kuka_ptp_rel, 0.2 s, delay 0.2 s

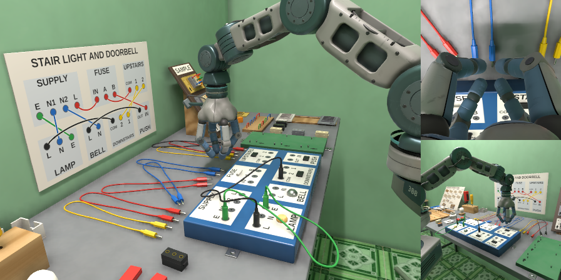R joints -14 71 49 68 -1 63 115, 487 -372 67, 0 1 -100, -99 -14 0, 24, tips 0 -22 157, 22 0 157, 0 21 157, -21 0 157. Torso joints 572. Base. Camera 651 449 396, -16 -93 -33, -98 18 -5

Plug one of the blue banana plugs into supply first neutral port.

GRIP(20.4)
SET_thumb({thumb_x 0.0, thumb_y -1.6, thumb_z 1.5})
SET_index({index_x 2.1, index_y 0.0, index_z 1.2})
SET_middle({middle_x 0.0, middle_y 2.6, middle_z 1.2})
SET_ring({ring_x -2.1, ring_y 0.0, ring_z 1.2})
